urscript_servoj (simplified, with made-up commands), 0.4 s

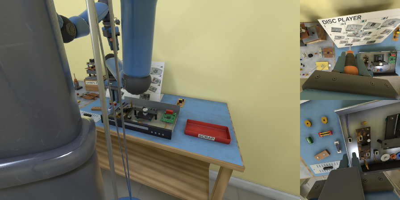R joints -14 -1 101 0 -100 50, 421 -131 90, 0 1 -100, -58 -81 -1, 16. L joints -35 50 69 0 -105 166, 612 -160 359, 20 -14 -97, -75 -66 -6, 29. Torso joints 793. Base. Camera -338 -132 436, 87 -24 -43, -26 -96 1
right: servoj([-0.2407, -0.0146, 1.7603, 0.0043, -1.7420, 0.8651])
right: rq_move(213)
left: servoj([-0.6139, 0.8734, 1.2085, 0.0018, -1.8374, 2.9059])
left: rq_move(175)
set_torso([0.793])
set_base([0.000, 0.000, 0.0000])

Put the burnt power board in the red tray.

right: servoj([-0.1198, -0.1245, 1.8468, -0.0005, -1.7234, 0.7439])
left: servoj([-0.6131, 0.8739, 1.2076, 0.0020, -1.8369, 2.9053])
left: rq_move(255)
set_base([0.000, 0.000, 0.0001])
